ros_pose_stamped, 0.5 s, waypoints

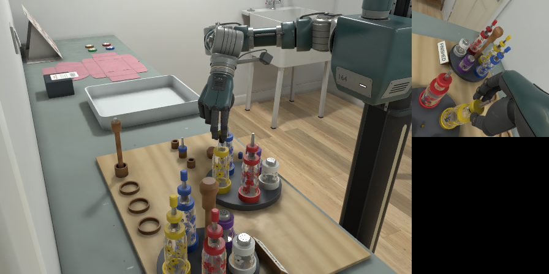R 531 21 199, 0 0 -100, 65 76 0, 20, tips 15 31 124, 24 66 125, 5 65 125, -10 43 56, -22 42 51. Base. Camera 930 747 621, -39 -79 -47, -90 44 0
pose: {position: {x: 0.5307, y: 0.0213, z: 0.1995}, orientation: {x: -0.345, y: -0.939, z: 0.002, w: 0.001}}
gripper: {position: 0.0197}
thumb: {thumb_x: 0.0151, thumb_y: 0.0308, thumb_z: 0.1241}
index: {index_x: 0.0244, index_y: 0.0657, index_z: 0.1252}
middle: {middle_x: 0.0055, middle_y: 0.0653, middle_z: 0.1246}
ring: {ring_x: -0.0101, ring_y: 0.0434, ring_z: 0.0557}
little: {little_x: -0.0218, little_y: 0.0421, little_z: 0.0508}
base: {forward: 0.0000, left: 0.0000, turn_left: 0.000}

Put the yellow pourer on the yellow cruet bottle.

pose: {position: {x: 0.5303, y: 0.0211, z: 0.1858}, orientation: {x: -0.345, y: -0.939, z: 0.002, w: 0.002}}
gripper: {position: 0.0047}
thumb: {thumb_x: 0.0171, thumb_y: 0.0505, thumb_z: 0.1172}
index: {index_x: 0.0226, index_y: 0.0548, index_z: 0.1222}
middle: {middle_x: 0.0054, middle_y: 0.0566, middle_z: 0.1210}
ring: {ring_x: -0.0102, ring_y: 0.0437, ring_z: 0.0555}
little: {little_x: -0.0212, little_y: 0.0415, little_z: 0.0513}
